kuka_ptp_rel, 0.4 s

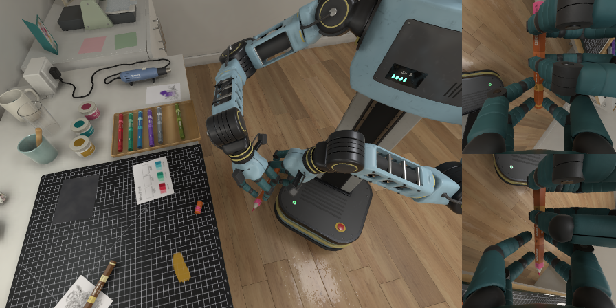R joints 25 54 -27 109 84 -88 -57, 432 -214 828, -2 47 -88, -1 88 47, 16, tips 19 -18 130, 19 15 130, -19 15 130, -19 -14 130. L joints 35 -10 -57 90 -141 85 -21, 363 -208 828, -1 -53 -85, 1 -85 53, 7, tips 19 12 130, 19 -12 130, -19 -12 130, -19 11 130. Torso joints 631. Camera 691 -136 1378, -47 -32 -82, -54 84 -2

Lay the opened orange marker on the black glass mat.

R: GRIP(0.0)
R: SET_thumb({thumb_x 0.0, thumb_y 2.2, thumb_z -1.0})
R: SET_index({index_x 0.0, index_y -4.4, index_z -2.0})
R: SET_middle({middle_x 0.0, middle_y -4.6, middle_z -1.9})
R: SET_ring({ring_x 0.0, ring_y 4.9, ring_z -1.6})
L: PTP_REL {A1 0.03, A2 -0.05, A3 0.00, A4 -0.07, A5 0.00, A6 -0.01, A7 -0.01}
L: GRIP(0.0)
L: SET_thumb({thumb_x 0.0, thumb_y 18.9, thumb_z 11.2})
L: SET_index({index_x 0.0, index_y -28.5, index_z 28.2})
L: SET_middle({middle_x 0.0, middle_y -29.7, middle_z 28.3})
L: SET_ring({ring_x 0.0, ring_y 28.3, ring_z 25.1})
